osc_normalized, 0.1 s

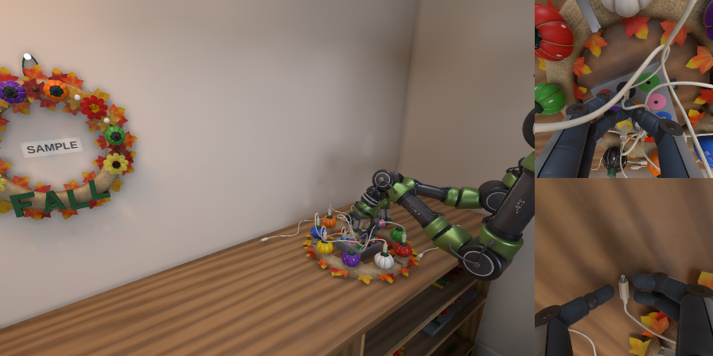R 640 11 9, 4 -1 -100, -86 50 -4, 21, tips 0 -20 129, 12 19 130, -12 18 130. L 518 263 79, 5 -19 -98, 49 86 -14, 0, tips 0 5 143, 12 -9 146, -12 2 143. Base. Camera -89 1071 630, 81 -50 -31, -53 -85 -3

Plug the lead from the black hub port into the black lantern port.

[0.001, -0.002, -0.004, 0.000, 0.000, 0.000, 0.65, 0.000, 0.000, 0.000, 0.000, 0.000, 0.000, 0.000, 0.000, 0.000, 0.000, -0.001, 0.029, 0.000, 0.000, 0.000, 1.00, 0.000, 0.000, 0.000, 0.000, 0.000, 0.000, 0.000, 0.000, 0.000, 0.000, 0.000, 0.000]
